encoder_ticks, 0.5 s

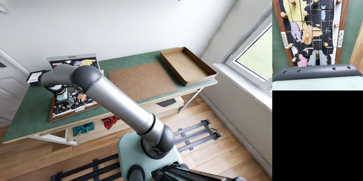R joints -45 49 7 69 -6 63 134, 468 484 46, 0 0 -100, -99 -14 0, 11. Torso joints 469. Base. Camera 3 128 631, 57 -18 -80, -30 -95 0
1539,2603,2125,2833,1982,2760,3571,11,469,0,0,2048

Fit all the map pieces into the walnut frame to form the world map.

1539,2613,2124,2835,1982,2748,3571,0,469,0,0,2048
